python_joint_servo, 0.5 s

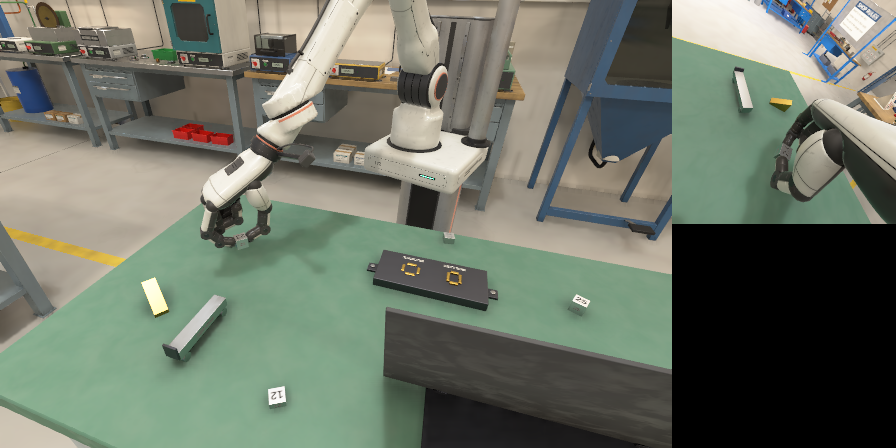R joints 5 28 108 -62 18 70, 703 -84 58, 1 0 -100, 89 -45 1, 7, tips 24 45 154, 25 85 157, 9 62 92, -14 58 82, -31 58 74. Torso joints 582. Base. Camera 1060 418 494, -68 -49 -55, -59 81 1
arm.servo_j([0.082, 0.484, 1.889, -1.088, 0.319, 1.225])
arm.gripper.move(0.007)
arm.move_thumb(0.024, 0.045, 0.154)
arm.move_index(0.025, 0.085, 0.157)
arm.move_middle(0.009, 0.062, 0.092)
arm.move_ring(-0.014, 0.058, 0.082)
arm.move_little(-0.031, 0.058, 0.074)
torso.move(0.582)
base.move(0.000, 0.000, 0.000)

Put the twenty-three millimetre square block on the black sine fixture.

arm.servo_j([-0.190, 0.393, 2.011, -1.235, 0.671, 1.624])
arm.gripper.move(0.000)
arm.move_thumb(0.025, 0.051, 0.152)
arm.move_index(0.026, 0.078, 0.154)
arm.move_middle(0.009, 0.064, 0.089)
arm.move_ring(-0.014, 0.060, 0.080)
arm.move_little(-0.030, 0.059, 0.072)
base.move(0.000, 0.000, -0.001)
